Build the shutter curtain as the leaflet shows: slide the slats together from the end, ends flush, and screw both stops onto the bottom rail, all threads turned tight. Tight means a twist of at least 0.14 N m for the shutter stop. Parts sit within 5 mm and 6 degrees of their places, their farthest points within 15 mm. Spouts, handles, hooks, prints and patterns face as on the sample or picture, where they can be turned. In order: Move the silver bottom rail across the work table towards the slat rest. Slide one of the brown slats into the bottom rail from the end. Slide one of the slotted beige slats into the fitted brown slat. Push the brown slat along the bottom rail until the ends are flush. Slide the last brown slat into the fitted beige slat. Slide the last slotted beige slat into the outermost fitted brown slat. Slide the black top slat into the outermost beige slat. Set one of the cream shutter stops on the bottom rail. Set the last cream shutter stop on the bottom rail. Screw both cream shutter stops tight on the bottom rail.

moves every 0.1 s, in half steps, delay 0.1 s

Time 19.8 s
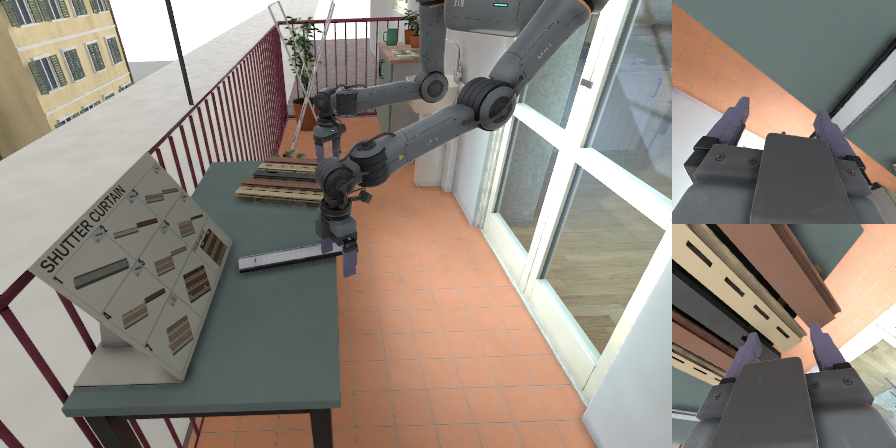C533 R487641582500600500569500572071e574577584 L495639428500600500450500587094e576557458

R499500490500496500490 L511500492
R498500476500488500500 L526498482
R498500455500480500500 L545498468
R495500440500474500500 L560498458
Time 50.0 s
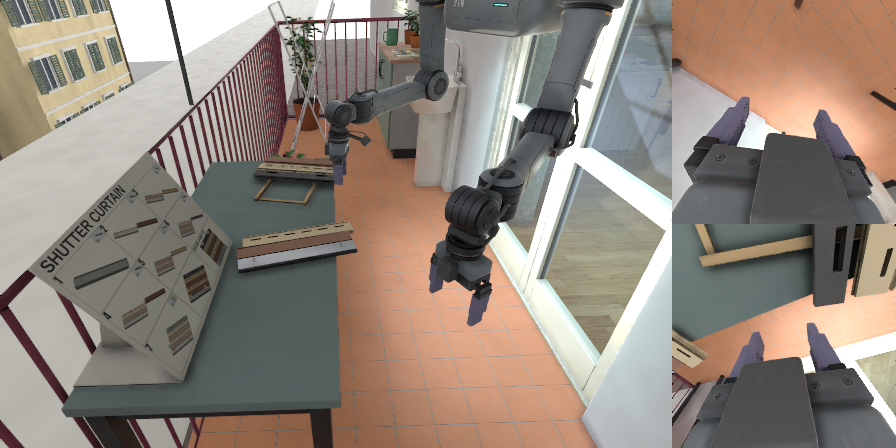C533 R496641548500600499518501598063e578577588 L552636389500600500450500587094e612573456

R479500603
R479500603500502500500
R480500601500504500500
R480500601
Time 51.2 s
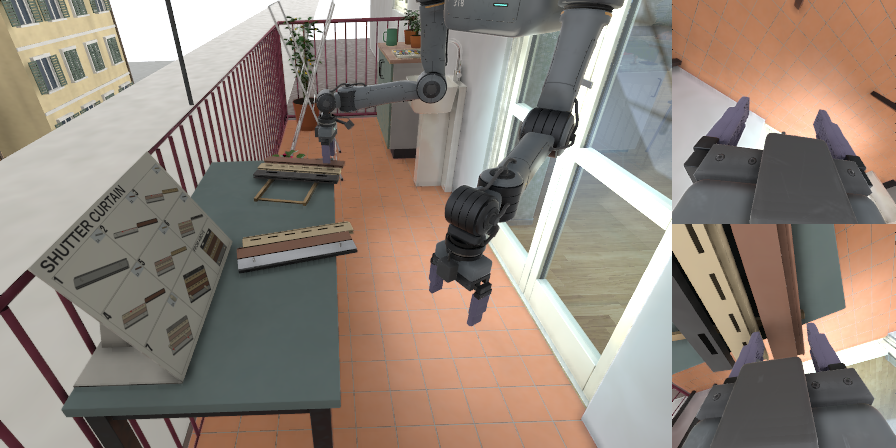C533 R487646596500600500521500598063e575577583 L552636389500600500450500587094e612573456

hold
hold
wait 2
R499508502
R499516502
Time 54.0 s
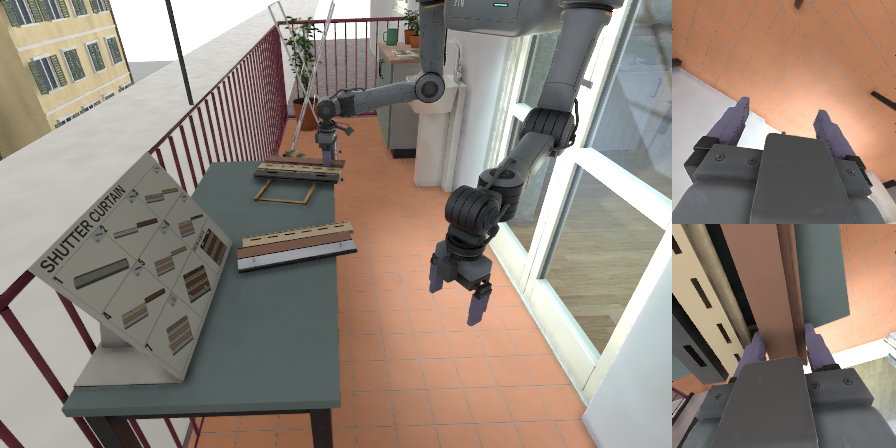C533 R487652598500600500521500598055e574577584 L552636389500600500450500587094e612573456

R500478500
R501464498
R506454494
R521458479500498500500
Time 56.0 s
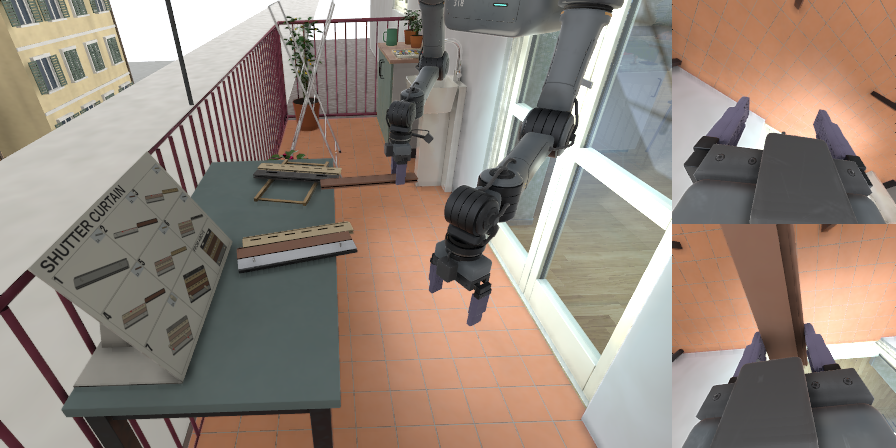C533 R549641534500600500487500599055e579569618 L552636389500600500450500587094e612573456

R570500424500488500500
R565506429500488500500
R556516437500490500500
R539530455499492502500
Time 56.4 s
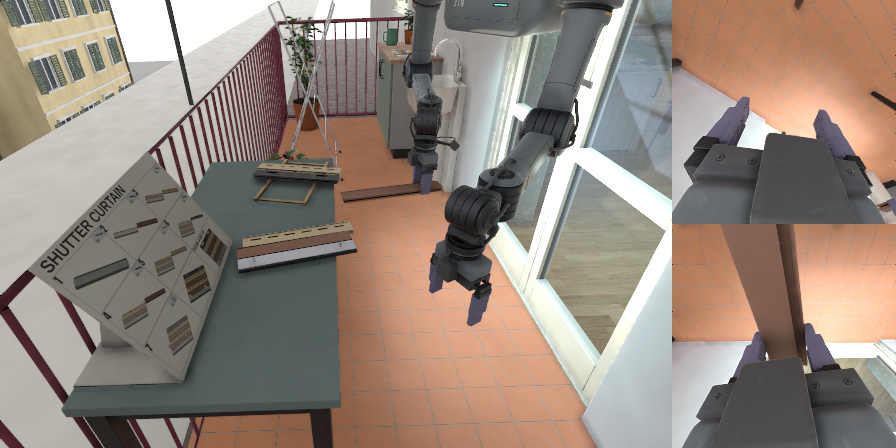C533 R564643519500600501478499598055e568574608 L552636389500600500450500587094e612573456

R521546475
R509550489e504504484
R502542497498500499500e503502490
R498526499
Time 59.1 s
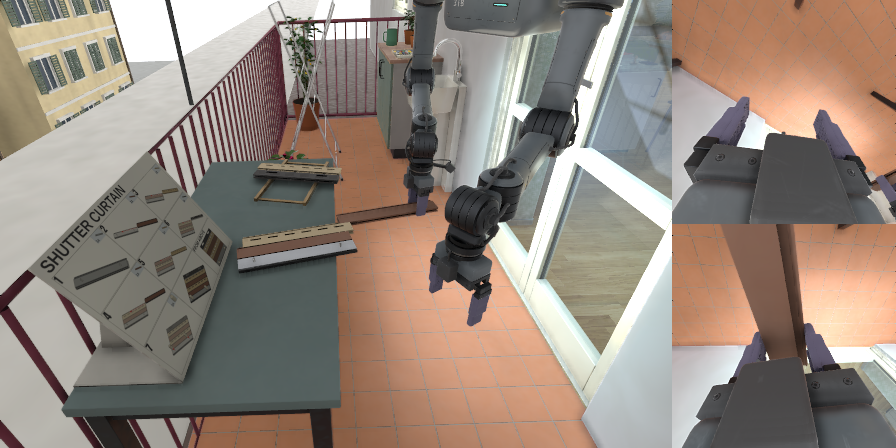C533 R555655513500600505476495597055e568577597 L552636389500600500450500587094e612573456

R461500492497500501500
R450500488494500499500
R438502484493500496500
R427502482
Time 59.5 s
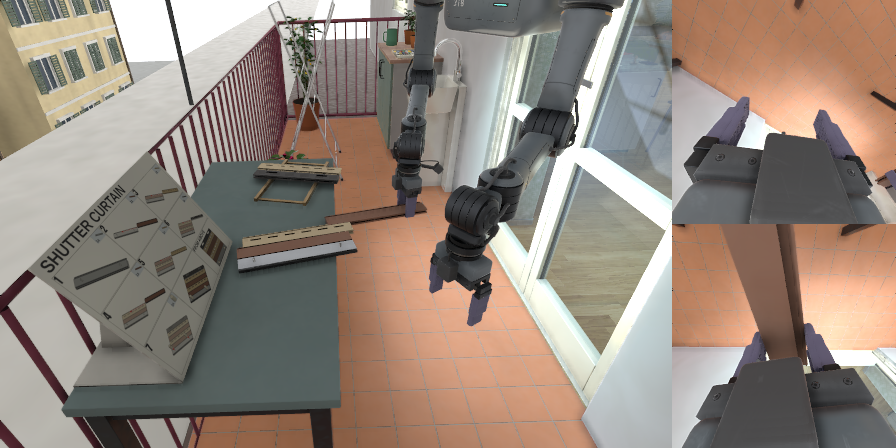C533 R544655510501600501476499597055e570577593 L552636389500600500450500587094e612573456

R423500482
R419498480
R419498480
R421500481499500502500
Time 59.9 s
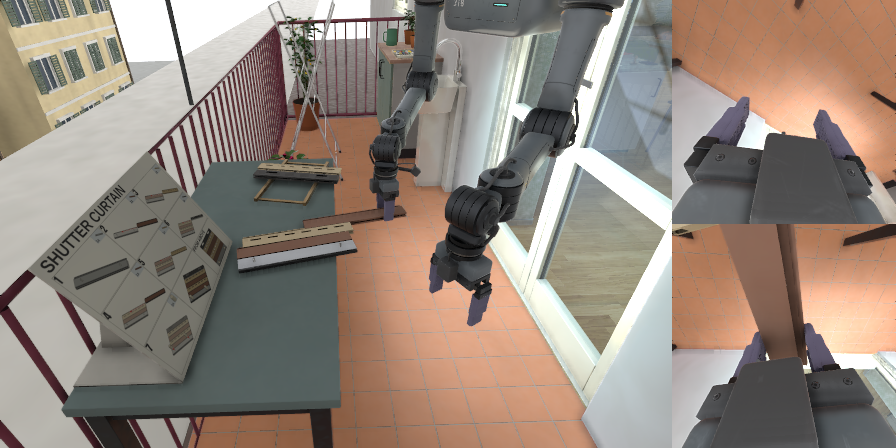C533 R527655506502600501476499597055e566578583 L552636389500600500450500587094e612573456

R427500482
R443498487
R462498490
R481500496
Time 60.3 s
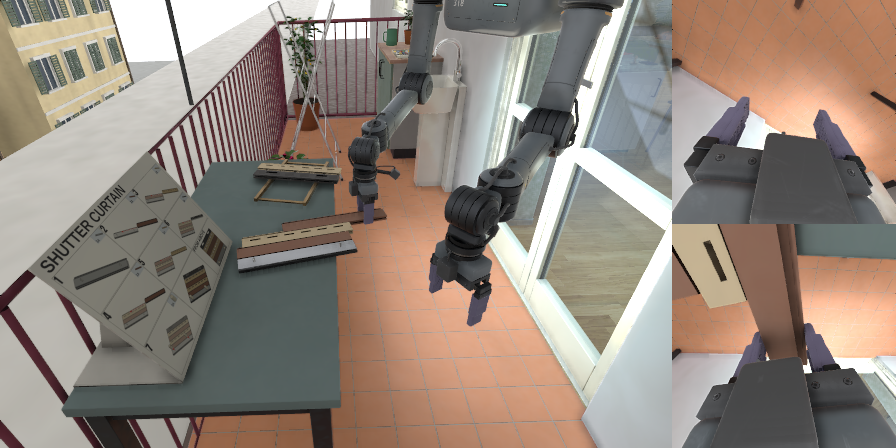C533 R514655503502600501476499597055e560577576 L552636389500600500450500587094e612573456

hold
hold
hold
R500500500500500500510
R500500500500500500508
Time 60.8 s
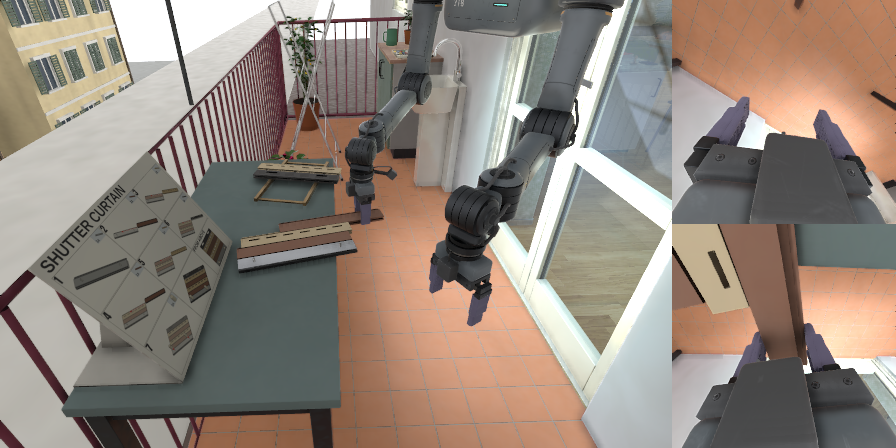C533 R514655503502600501476499597055e560577576 L552636389500600500450500587094e612573456

hold
hold
hold
R508500502
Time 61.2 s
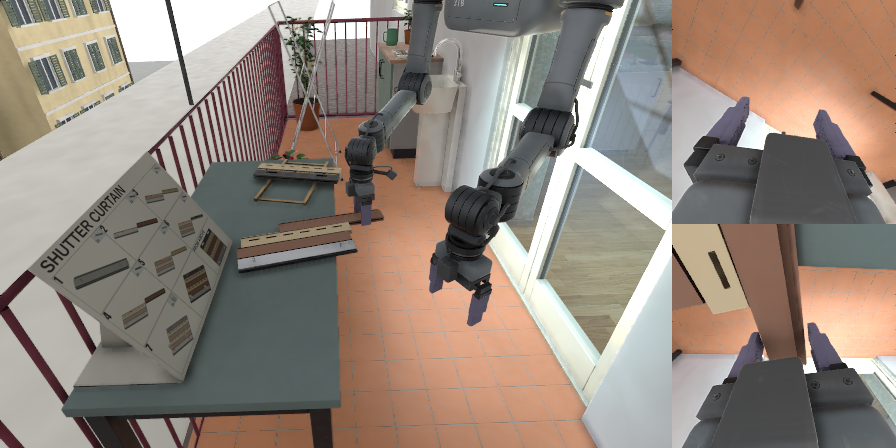C533 R514655503502600501476499597063e560577576 L552636389500600500450500587094e612573456

R519500504
R536500509499500502500
R552498513
R564500517
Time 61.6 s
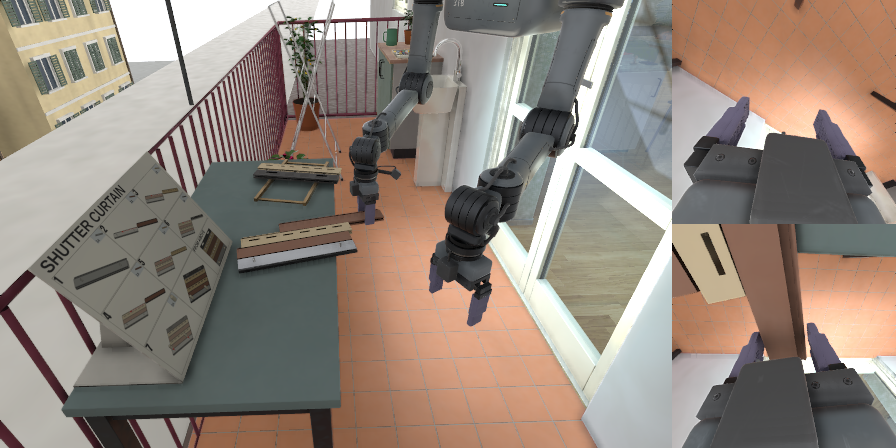C533 R519655504501600501476500597063e564578581 L552636389500600500450500587094e612573456

R565500516499500502500
R550500512
R535500508
R522500501500508500500
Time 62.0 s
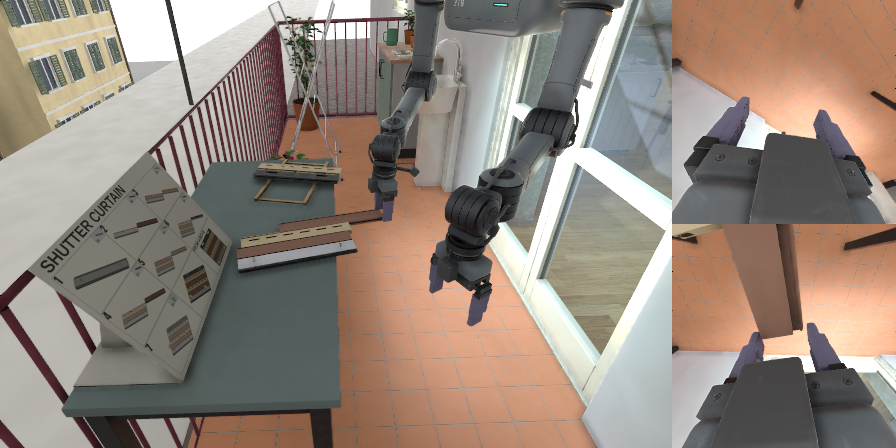C533 R532655507500600500476500597063e568578588 L552636389500600500450500587094e612573456

R516500493500520500500
R512500486500528500500
R508500482500532500500
R505500480500532500500
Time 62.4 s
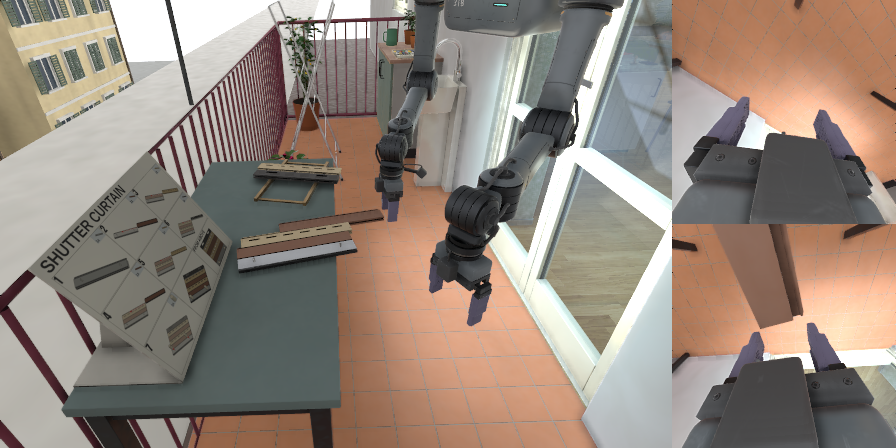C533 R535655505500600500492500600063e568578586 L552636389500600500450500587094e612573456

R503500483500528500500
R501498489500518500500
R502500497500508500500
R500500500
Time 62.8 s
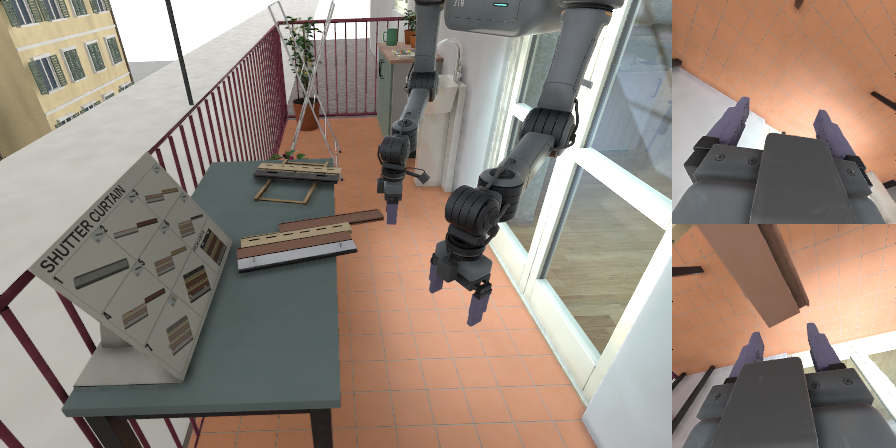C533 R536655502500600500510500599063e569578583 L552636389500600500450500587094e612573456

hold
R500500500500500500472
R492500498500504500500
R481500496500508500500
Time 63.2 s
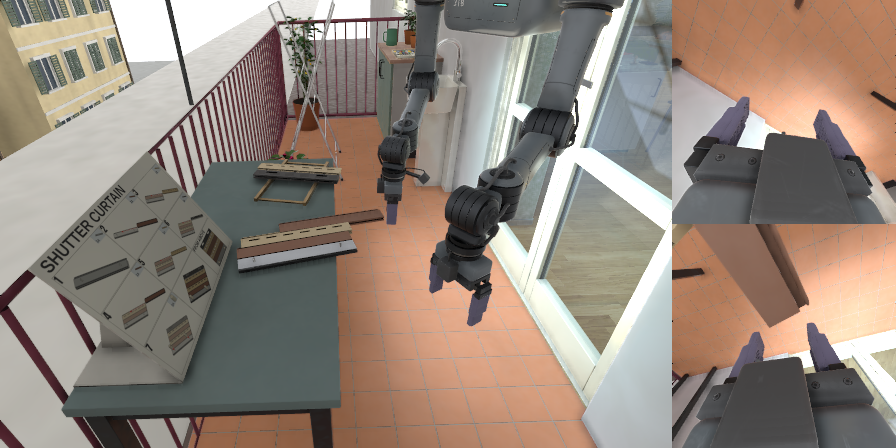C533 R535655502500600500512500599058e569578583 L552636389500600500450500587094e612573456

R472500493500510500500
R465500492500510500500
R454500488500508500500
R442500486
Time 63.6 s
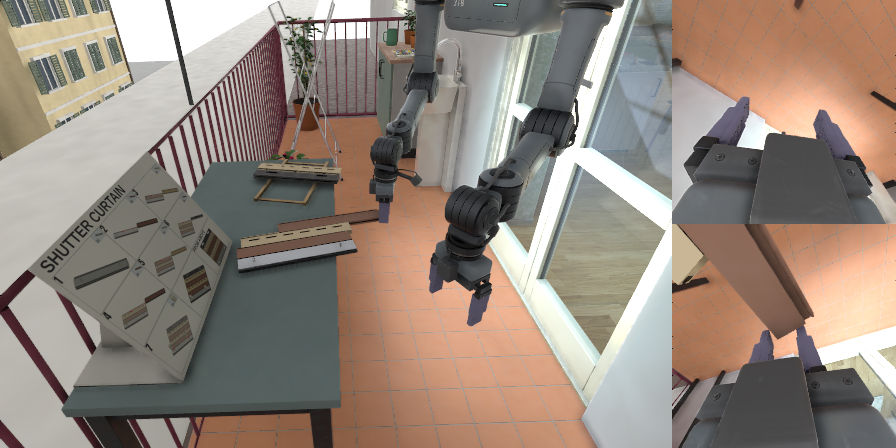C533 R527655500500600500519500598035e567578578 L552636389500600500450500587094e612573456

R432498482
R431498484
R433500485
R437500485
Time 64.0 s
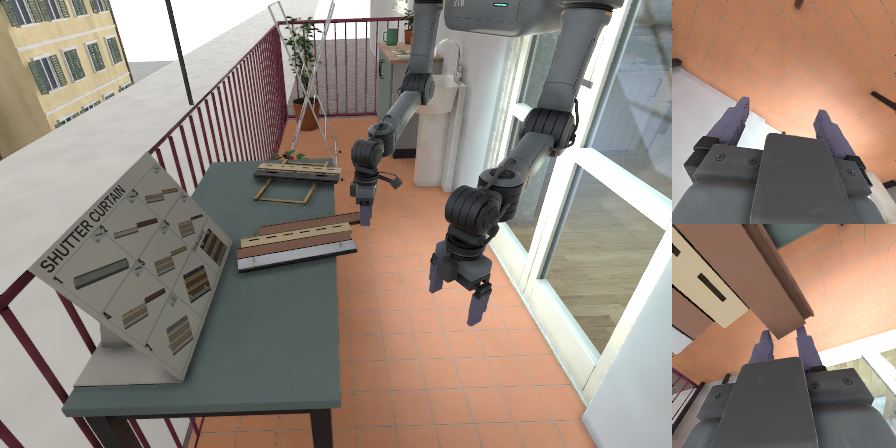C533 R513655497500600500519500598035e560576570 L552636389500600500450500587094e612573456

R451498489
R470498492
R486500497
hold
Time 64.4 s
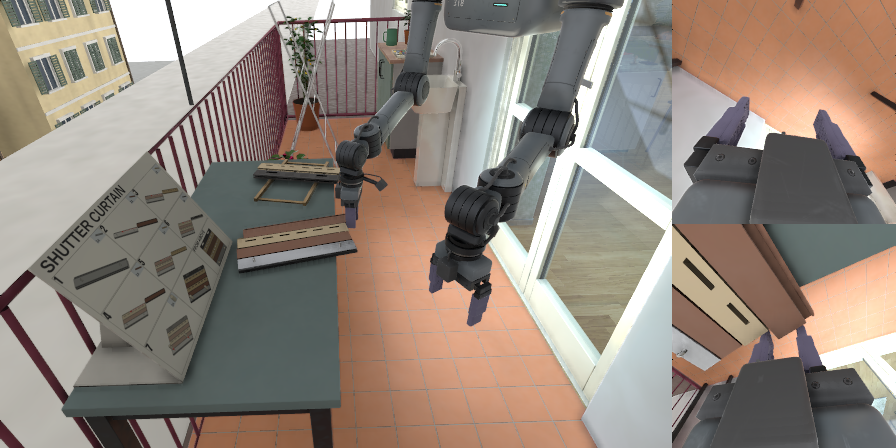C533 R505655495500600500519500598035e556575566 L552636389500600500450500587094e612573456

hold
hold
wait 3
R504486500500500500528
R508468502
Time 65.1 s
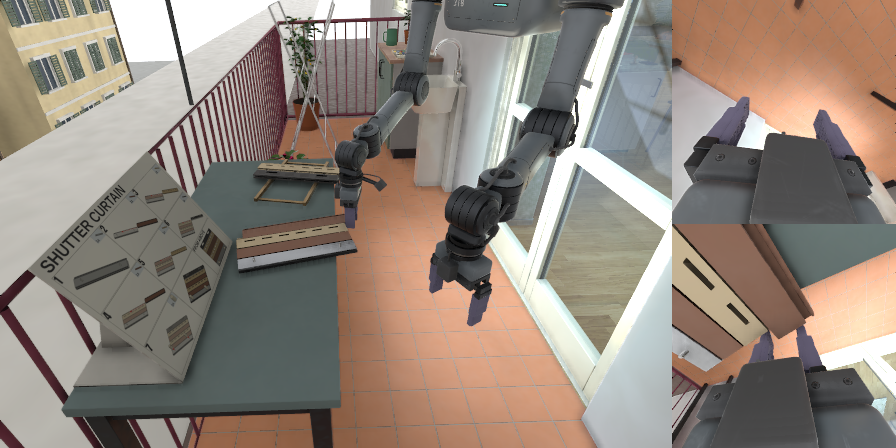C533 R505654495500600500519500598035e556575566 L552636389500600500450500587094e612573456

R506446510
R501432523
R491450557
R486480591
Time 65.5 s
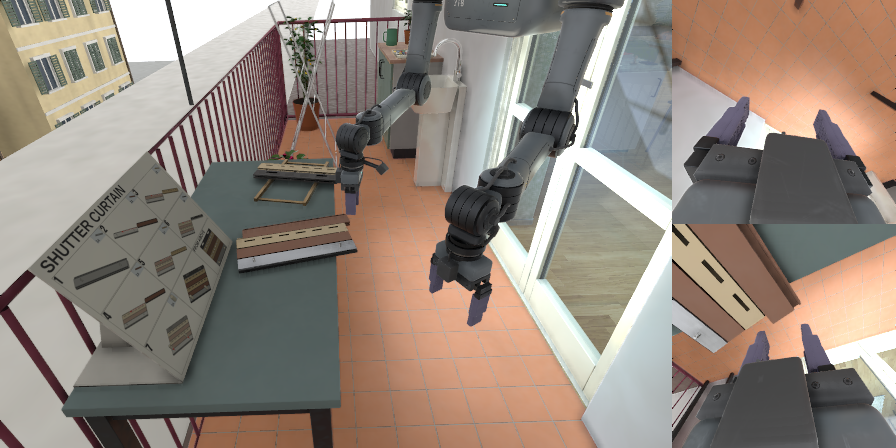C533 R505642501500600500519500598062e559577573 L552636388500600500450500587094e612573456

R485498609500502500500
R482500609
R482500607
R483502605
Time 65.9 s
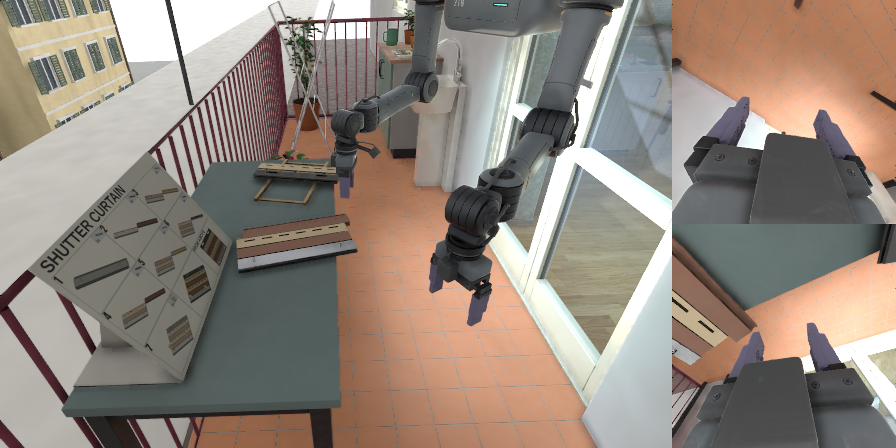C533 R501641525500600499520501598063e569578585 L552636389500600500450500587094e612573456

R484502606501502498500
R484500606
R483500605
R483500605
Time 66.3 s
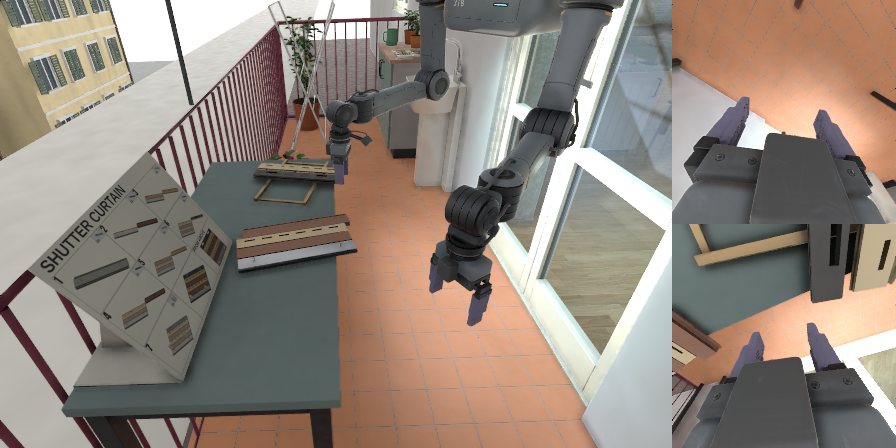C533 R498641548501600499520500598063e578577588 L552636389500600500450500587094e612573456

R483500605
R484502603502502501500
R483506596
R486510582
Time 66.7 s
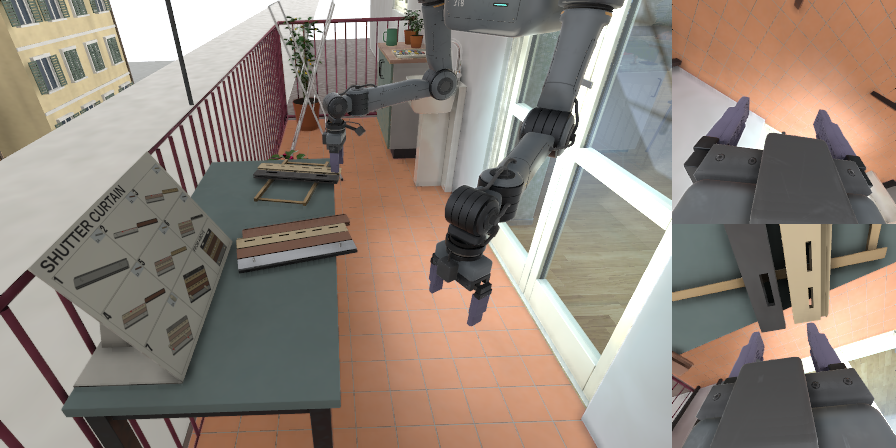C533 R494642571500600500521500598063e583576586 L552636389500600500450500587094e612573456

R491520550
R495526520
R500518504
hold
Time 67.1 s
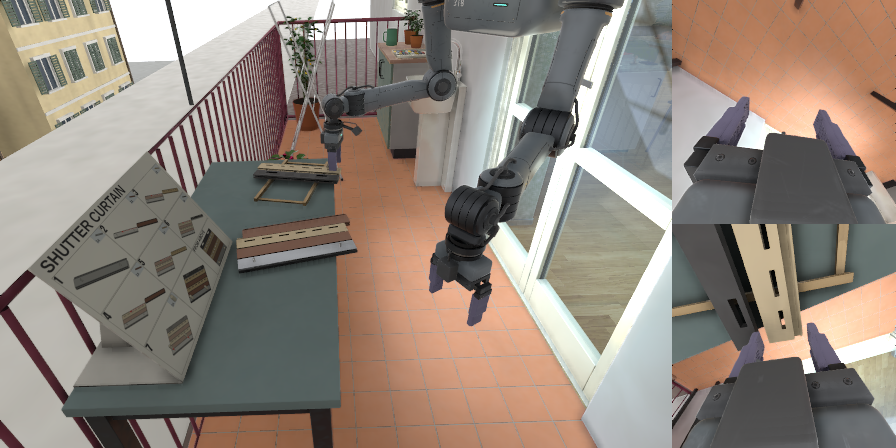C533 R493646578500600500521500598063e582576585 L552636389500600500450500587094e612573456

R500502500
hold
R500500500
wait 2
R500510500
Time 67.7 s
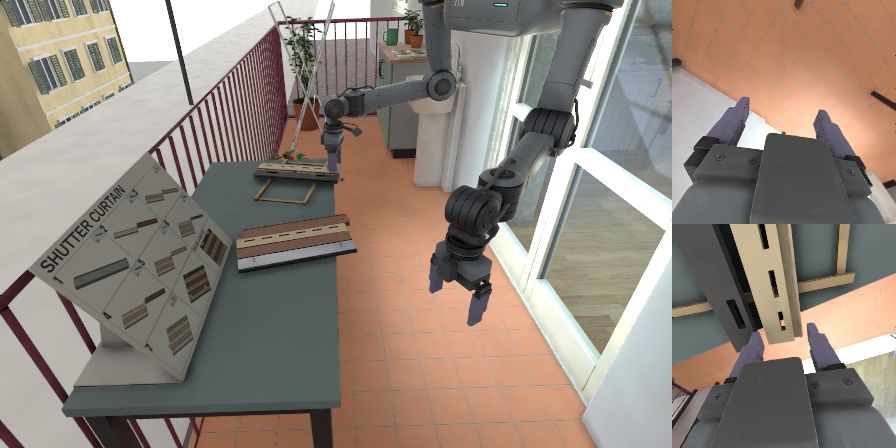C533 R493646578500600500521500598063e582576586 L552636389500600500450500587094e612573456

R499520502
R499526502e491502509
R499526502e491502509
R500516500e495500504
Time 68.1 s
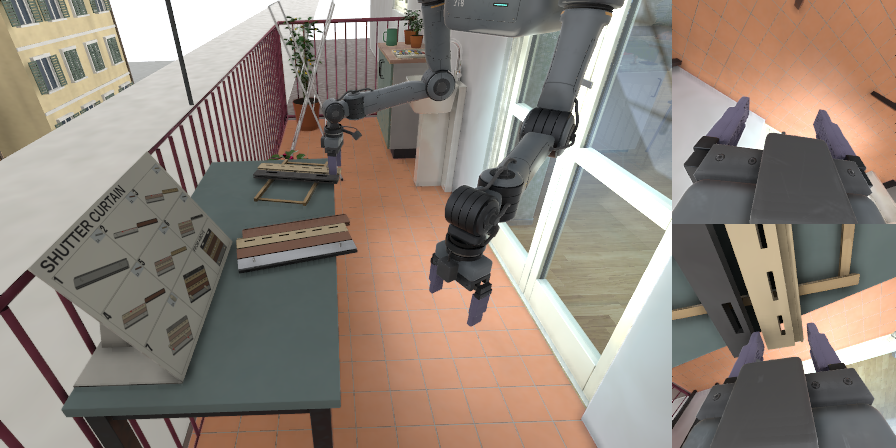C533 R493651578500600500521500598063e580577587 L552636389500600500450500587094e612574456

Re498500499
R500502500
hold
R500500500500500500460
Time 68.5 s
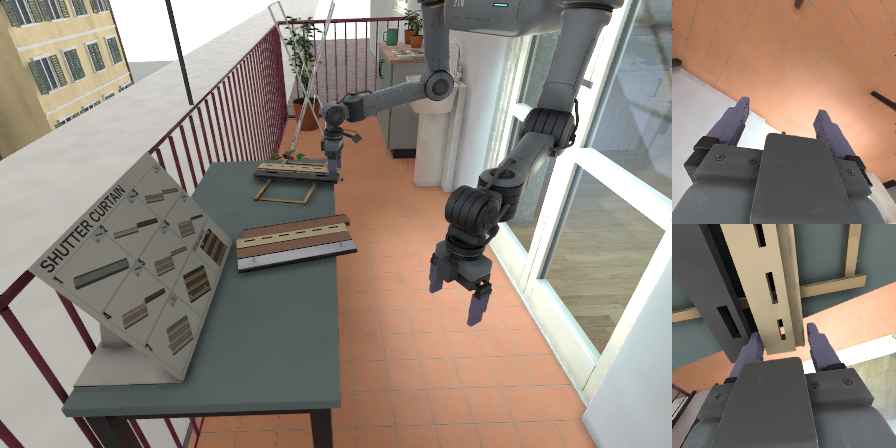C533 R493652578500600500521500598063e580577587 L552636389500600500450500587094e612573456

R500498500500500500460
R500500500500500500460
R500500500
R500500500500500500460
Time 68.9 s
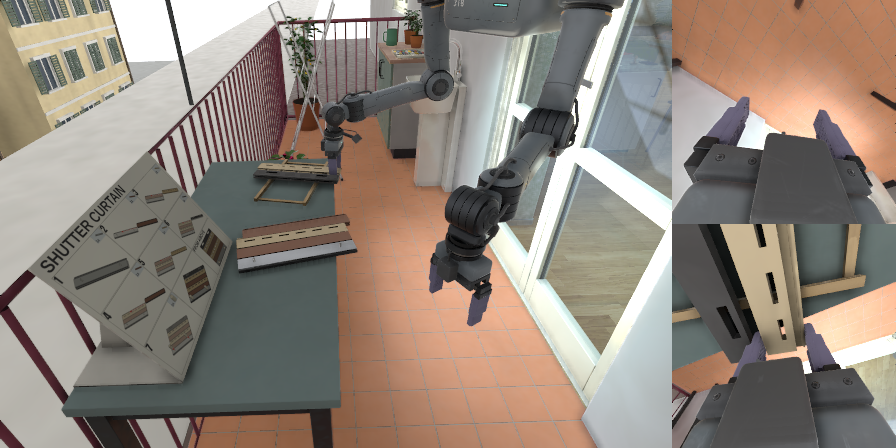C533 R493652578500600500521500598055e580577587 L552636389500600500450500587094e612573456

R500500500500500500490
R500498500500500500490
R500484500500500500490
R500468500
R506458497
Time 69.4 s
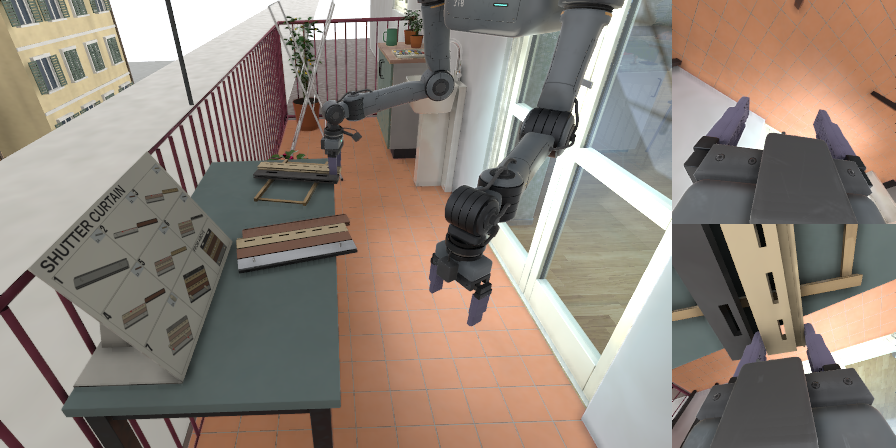C533 R493649578500600500521500598055e581577586 L552636389500600500450500587094e612573456

R518454489500498500500
R542466473500494500500
R566482459500488500500
R585494451500486500500
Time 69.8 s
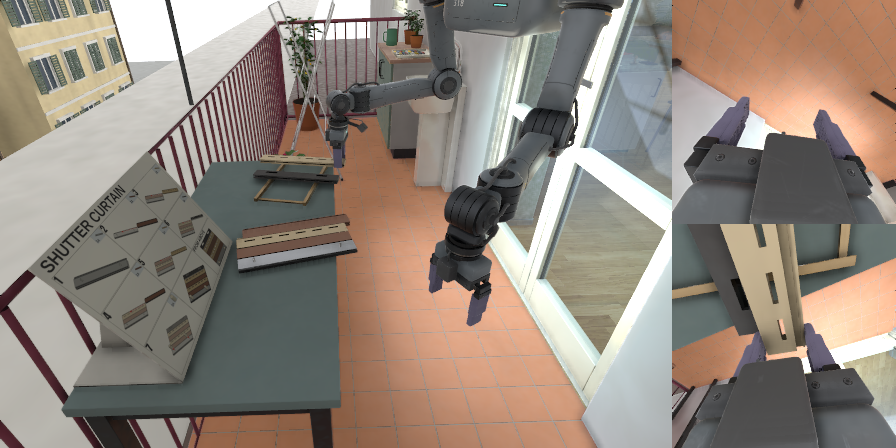C533 R502641573500600500517500599055e590574587 L552636389500600500450500587094e612573456

R589500447500486500500
R591500443499486502500
R591500443497484501500
R593500444498484499500
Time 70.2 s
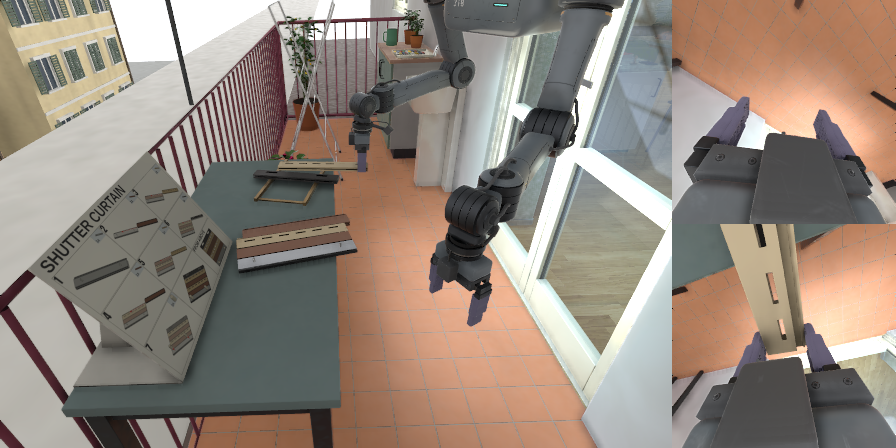C533 R522641561500600500505500600055e601569602 L552636389500600500450500587094e612573456

R592500442500484500500
R591500441500484500500
R591500443498486499500
R592500442498486499500
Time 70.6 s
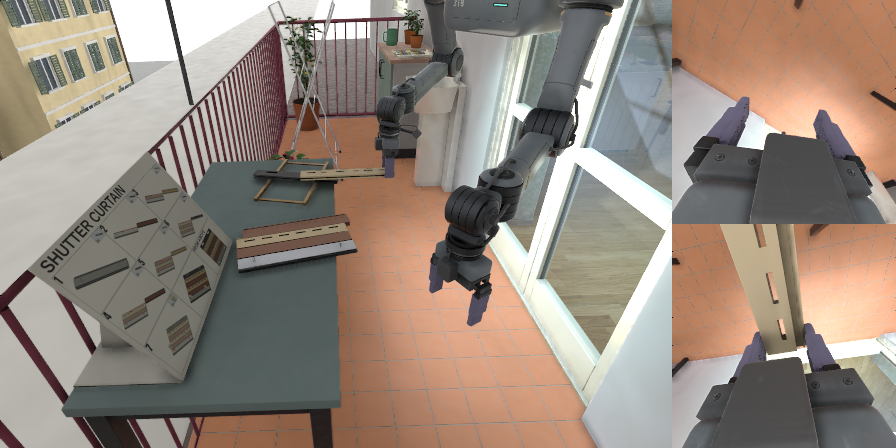C533 R543641548500600500494500600055e591565621 L552636389500600500450500587094e612573456

R592500442498484499500
R590500442500484500500
R589502444500486500500
R578512450500486500500
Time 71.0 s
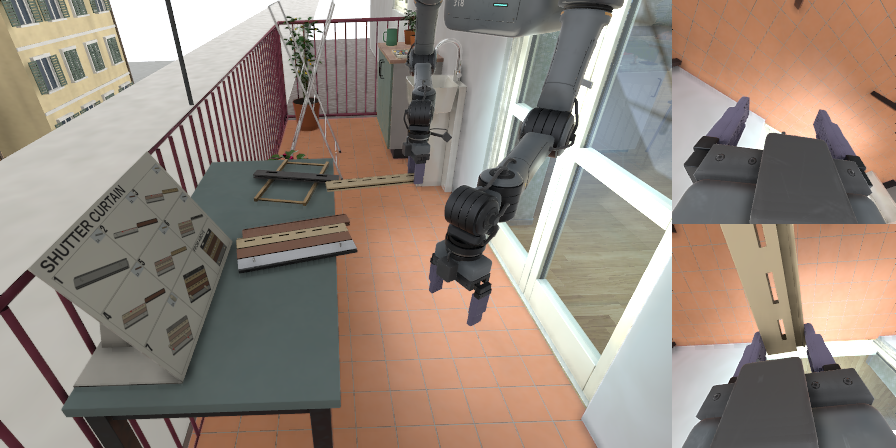C533 R564641536500600500483500598055e569567624 L552636389500600500450500587094e612573456

R567522455498488499500
R542538471499492502500
R520550484499496502500
R504548493e502506485
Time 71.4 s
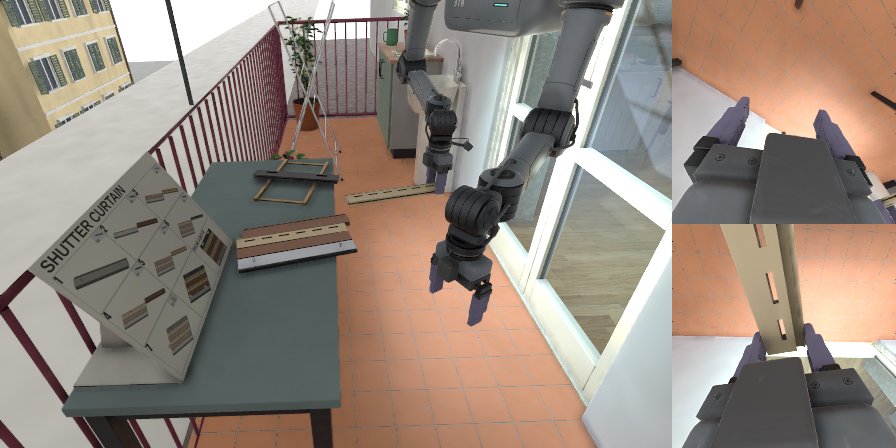C533 R574649529500600500476500597055e564571616 L552636389500600500450500587094e612573456

R501538498e503504490
R496520500e500502496
Re498500499
R500500500
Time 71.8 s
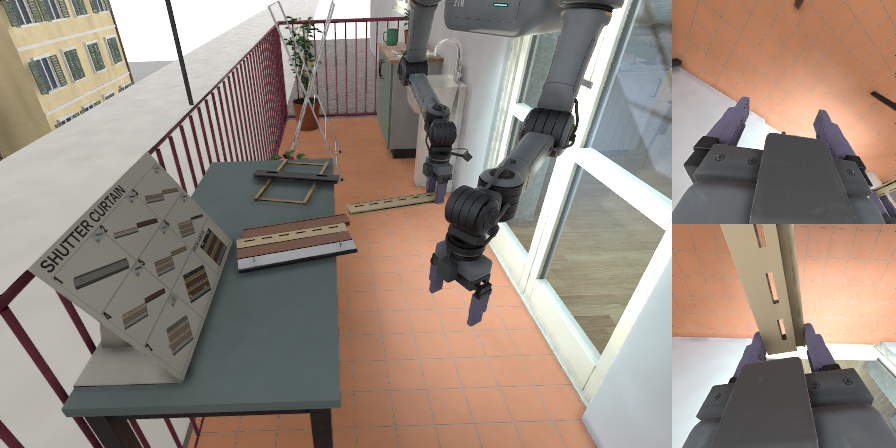C533 R575654529500600500476500597055e565572615 L552636389500600500450500587094e612573456

hold
hold
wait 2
R492500498504500500500
R486500497506500501500
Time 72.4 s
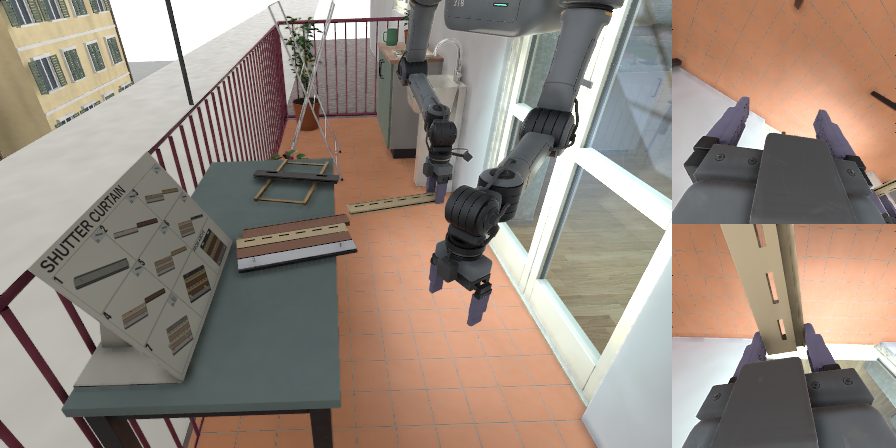C533 R574654529500600500476500597055e565572614 L552636389500600500450500587094e612573456

R484500496506500501500
R484500496506502501500
R486500497
R488500498
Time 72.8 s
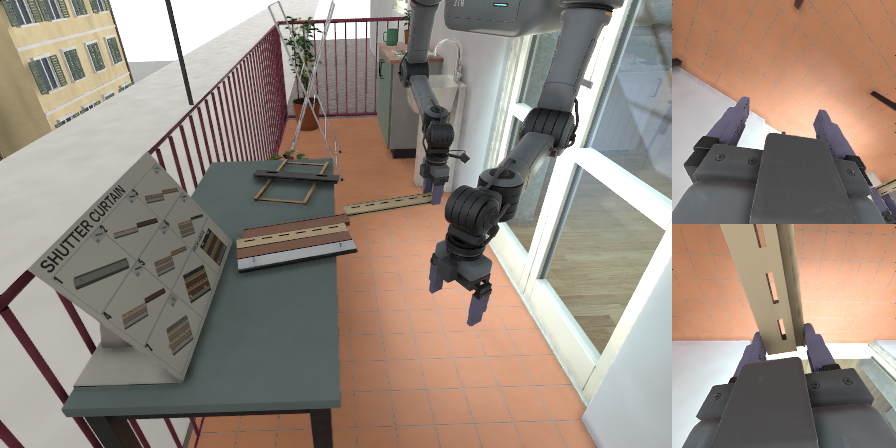C533 R571654528500600505477495597055e566573612 L552636389500600500450500587094e612573456

R489502499
R490502497
hold
hold
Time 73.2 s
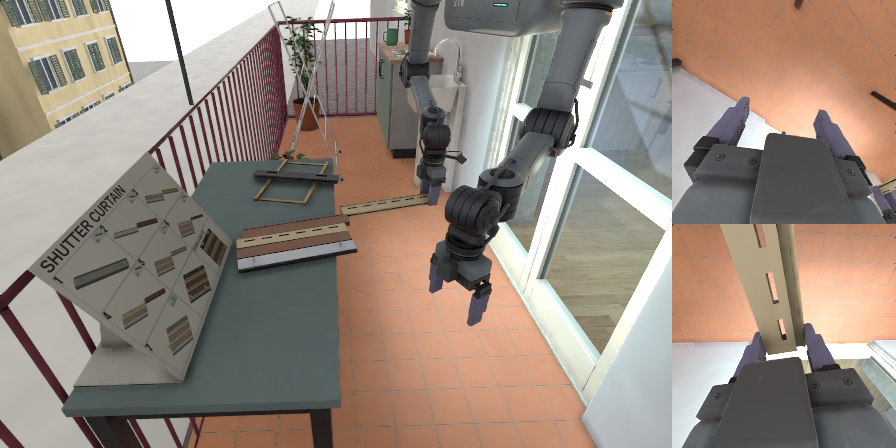C533 R569655528500600505477495597055e566573611 L552636389500600500450500587094e612573456

hold
R488500498
R474500493
R468498491
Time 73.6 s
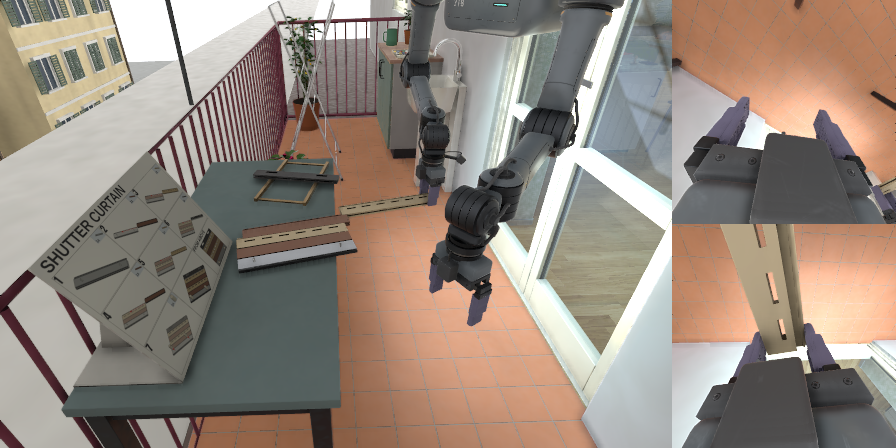C533 R567655527500600505477495597055e567573611 L552636389500600500450500587094e612573456

R465500492
R456500489496500500500
R442502486492500498500
R429502483495500497500
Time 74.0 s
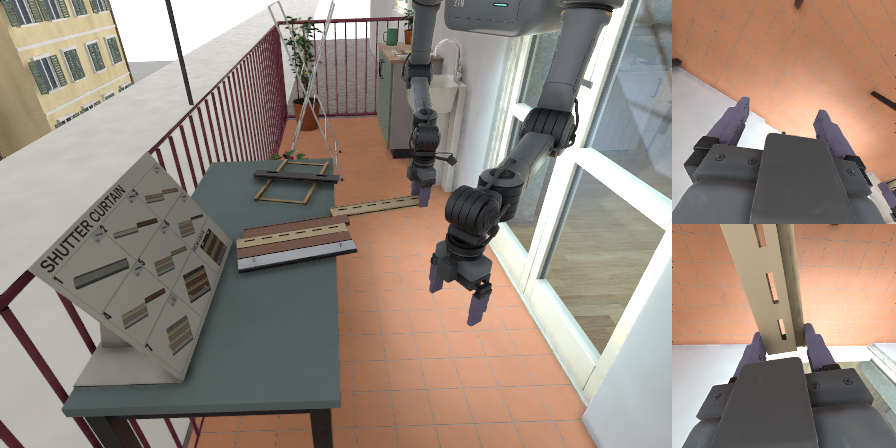C533 R558655525500600503477497597055e571574609 L552636389500600500450500587094e612573456

R419500480
R413498479
R413498479499500502500
R417500481
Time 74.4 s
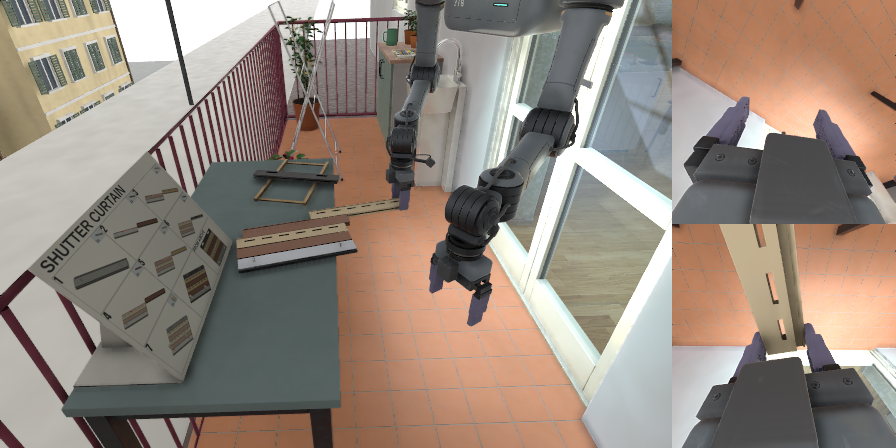C533 R540655521502600501477499597055e573576599 L552636389500600500450500587094e612573456

R421500481
R437498485
R457498490
R480500495
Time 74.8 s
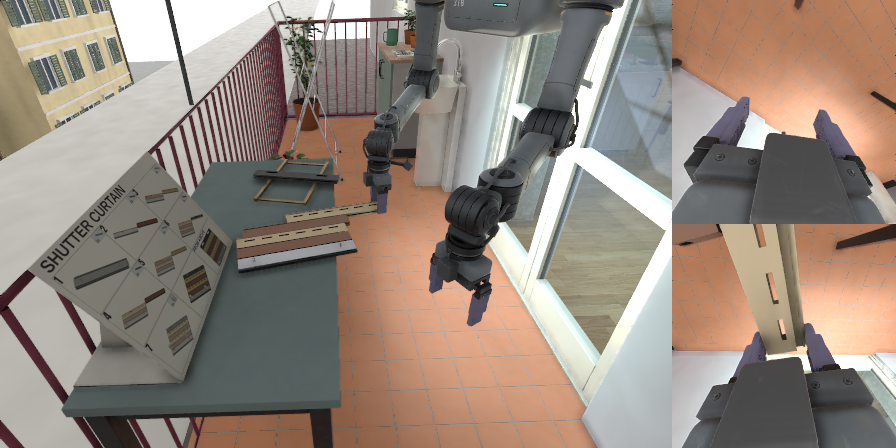C533 R525655517501600501477499597055e569577591 L552636389500600500450500587094e612573456

R494500499
hold
hold
R498498499498498499510
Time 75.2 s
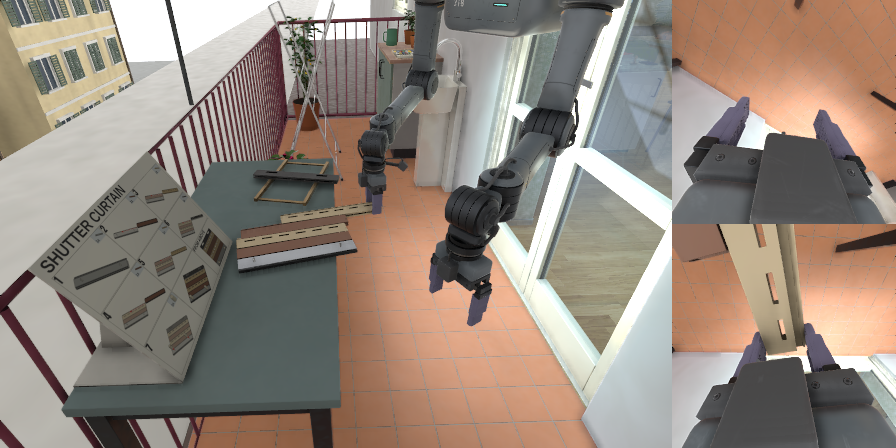C533 R523655517501600501477499597055e568577590 L552636389500600500450500587094e612573456

R498498499498498499508
R500500500
hold
hold
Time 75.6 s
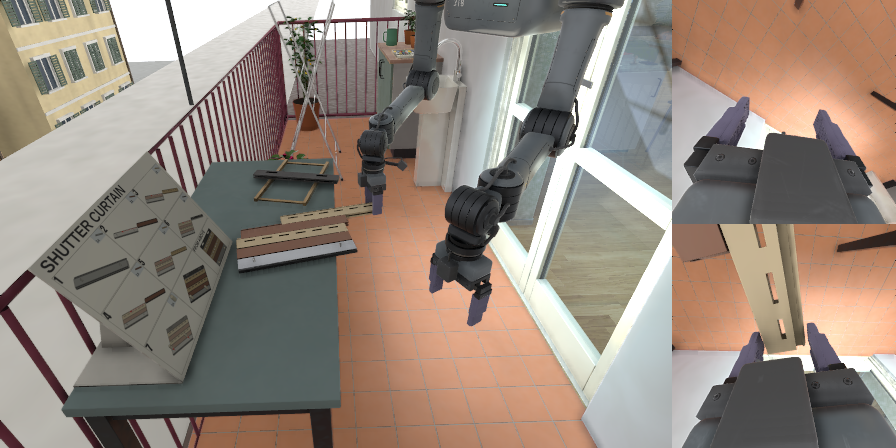C533 R523655517502600501476500597063e569577590 L552636389500600500450500587094e612573456

hold
R504500500
R514500503
R526500507499500502500
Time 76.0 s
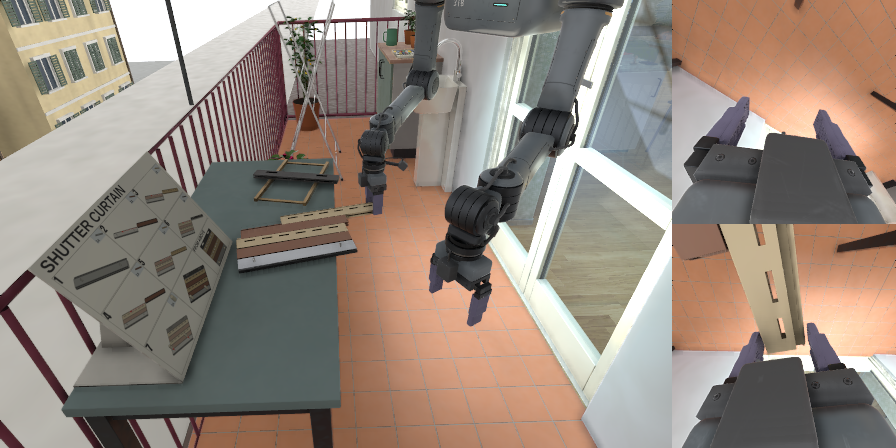C533 R524655517502600501476500597063e570577591 L552636389500600500450500587094e612573456

R538500510
R538500510499500502500
R531498506
R522498501500506500500
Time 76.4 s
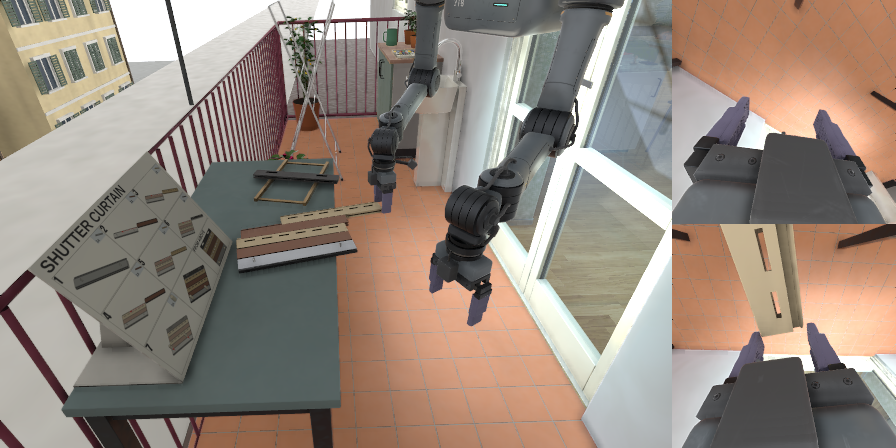C533 R532655519500600500476500597063e572577597 L552636389500600500450500587094e612573456

R516500493500516500500
R513502485500526500500
R509500480500532500500
R506500478500530500500
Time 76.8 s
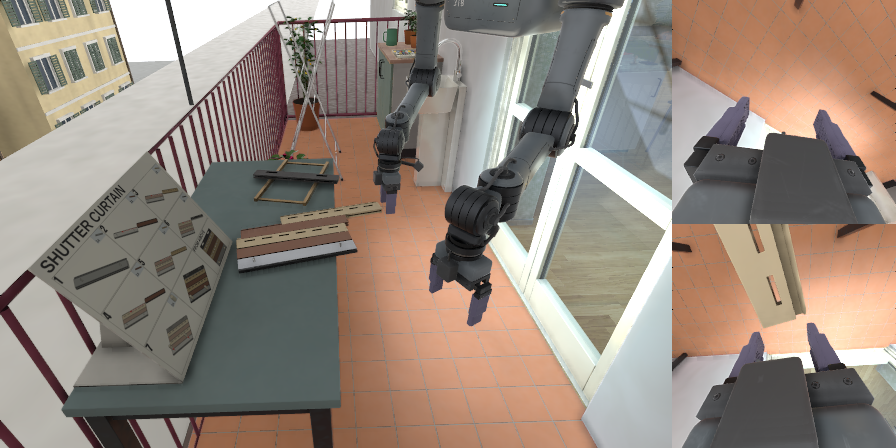C533 R535655516500600500494500600063e572577595 L552636389500600500450500587094e612573456

R505500480500528500500
R503500486500520500500
hold
R500500500500502500500
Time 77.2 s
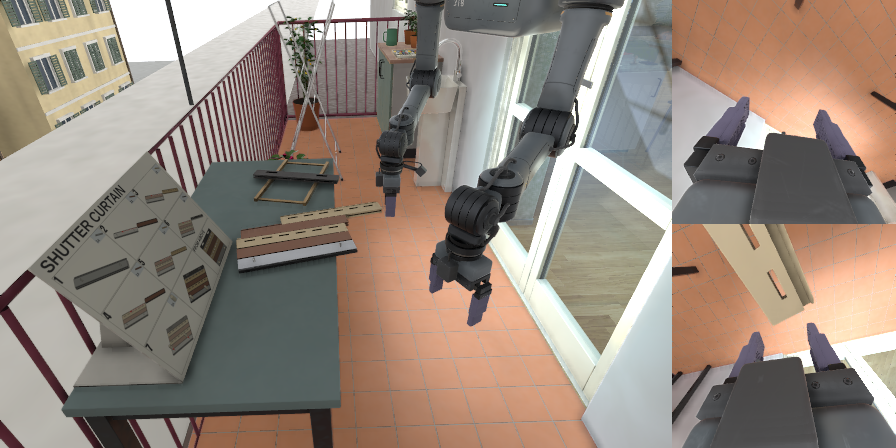C533 R536655513500600500508500600063e572577593 L552636389500600500450500587094e612573456

hold
hold
R490500497500504500473
R480500495500508500500
R472498493500510500500
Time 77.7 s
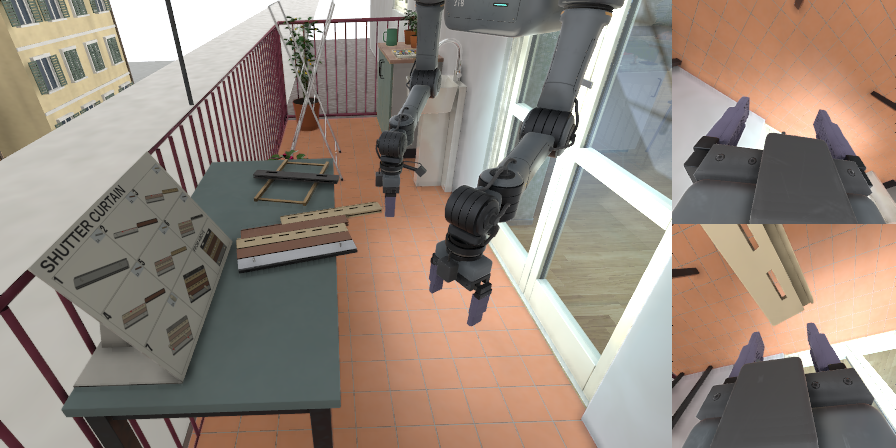C533 R534655513500600500511500599063e572577591 L552636389500600500450500587094e612573456

R468498491500510500500
R457500490
R448500487
R440500485
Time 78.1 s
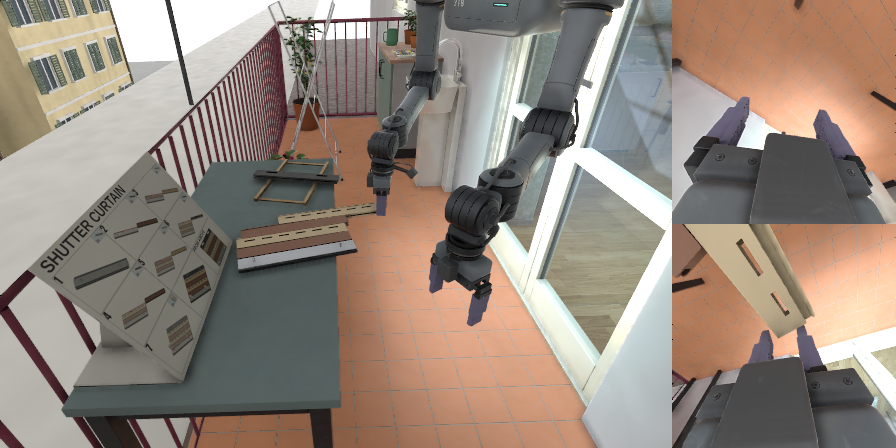C533 R528655511501600500516500599036e570577588 L552636389500600500450500587094e612573456

R437500485
R437500485
R440498485
R443498487
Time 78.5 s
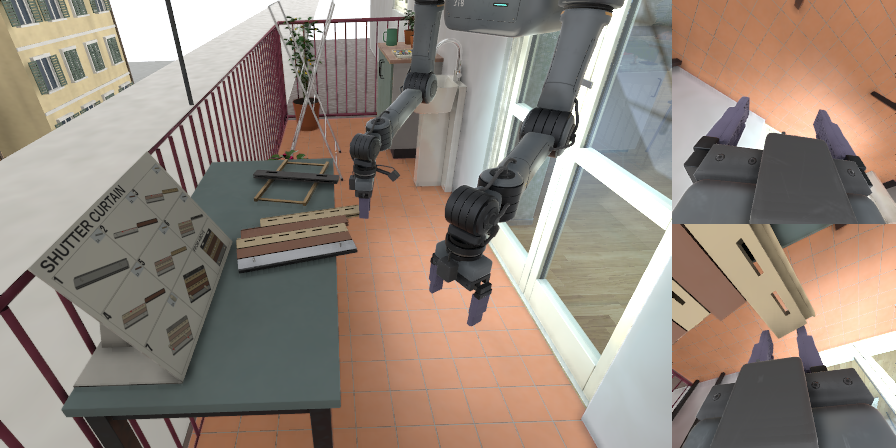C533 R514655508501600500516500599036e564578579 L552636389500600500450500587094e612573456

R450500488e463496477
R464500491
R476500498
R491500500
